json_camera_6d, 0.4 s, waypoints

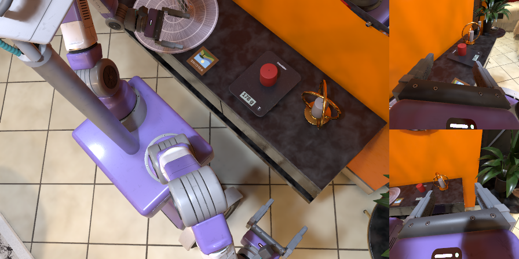R 231 224 1046, 67 -63 39, 74 60 -30, 94. L -38 -327 1375, 98 21 3, -21 98 1, 94. Camera 1395, -13 -31 -94
{"right": {"position": [0.231, 0.224, 1.046], "rotation": [0.048, -0.496, -0.867, 0.738, 0.602, -0.303], "gripper": 0.094}, "left": {"position": [-0.038, -0.327, 1.375], "rotation": [0.028, 0.021, -0.999, -0.213, 0.977, 0.015], "gripper": 0.094}}

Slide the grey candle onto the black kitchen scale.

{"right": {"position": [0.242, 0.213, 1.064], "rotation": [0.151, -0.548, -0.823, 0.774, 0.584, -0.247], "gripper": 0.058}, "left": {"position": [-0.038, -0.328, 1.375], "rotation": [0.028, 0.021, -0.999, -0.214, 0.977, 0.015], "gripper": 0.094}}
